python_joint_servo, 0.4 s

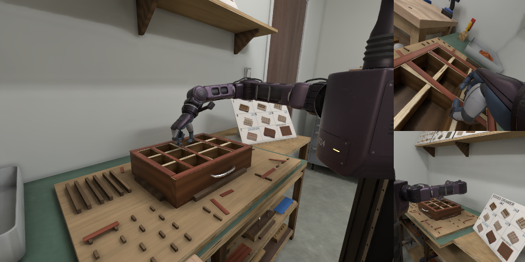R joints 98 56 -101 98 111 -51 -12, 509 -149 113, -13 11 -98, 64 77 0, 14, tips 14 21 90, 14 58 92, 6 37 62, -9 34 55, -18 33 49. Torso joints 552. Base. Camera 385 449 322, 13 -96 -25, -99 -13 0
arm.servo_j([1.711, 0.974, -1.757, 1.711, 1.939, -0.882, -0.210])
arm.gripper.move(0.014)
arm.move_thumb(0.014, 0.021, 0.090)
arm.move_index(0.014, 0.058, 0.092)
arm.move_middle(0.006, 0.037, 0.062)
arm.move_ring(-0.009, 0.034, 0.055)
arm.move_little(-0.018, 0.033, 0.049)
torso.move(0.552)
base.move(0.000, 0.000, 0.000)

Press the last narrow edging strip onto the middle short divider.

arm.servo_j([1.707, 0.969, -1.751, 1.688, 1.951, -0.891, -0.229])
arm.gripper.move(0.016)
arm.move_thumb(0.014, 0.017, 0.090)
arm.move_index(0.013, 0.062, 0.092)
arm.move_middle(0.006, 0.037, 0.063)
arm.move_little(-0.017, 0.033, 0.049)
